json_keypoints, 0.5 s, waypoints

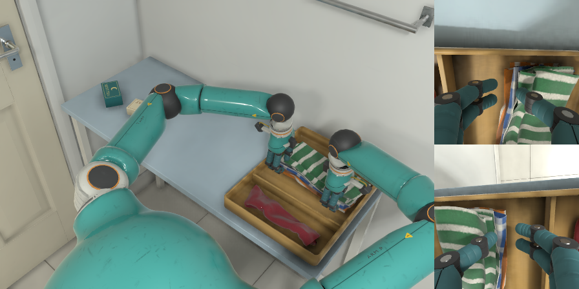R 584 -101 58, 20 0 -98, -98 1 -20, 23, tips 0 -21 146, 12 20 147, -12 19 146. L 604 87 58, 21 -1 -98, 98 -1 21, 24, tips 0 21 145, 12 -20 146, -12 -20 146. Base. Camera -212 -351 966, 56 47 -68, 65 -76 1
{"right": {"points": [559.9, -100.3, 175.1, 605.4, -101.1, 61.9, 562.8, -100.6, 53.2], "thumb": [0.0, -21.1, 145.6], "index": [11.5, 19.6, 146.6], "middle": [-11.5, 19.4, 146.5]}, "left": {"points": [578.1, 88.7, 175.3, 625.2, 87.1, 62.8, 582.3, 87.7, 53.4], "thumb": [0.0, 21.0, 145.5], "index": [11.5, -19.9, 146.4], "middle": [-11.5, -20.0, 146.3]}, "base": [0.0, 0.0, 0.000]}

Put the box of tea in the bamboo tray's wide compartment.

{"right": {"points": [542.4, -100.2, 205.6, 587.7, -101.1, 92.3, 544.8, -100.6, 83.6], "thumb": [0.0, -21.2, 145.9], "index": [11.5, 19.5, 146.5], "middle": [-11.5, 19.5, 146.4]}, "left": {"points": [559.8, 90.0, 205.3, 606.2, 88.3, 92.5, 563.2, 88.9, 83.3], "index": [11.5, -20.0, 146.3], "middle": [-11.5, -20.0, 146.1]}, "base": [-0.1, 0.2, 0.000]}
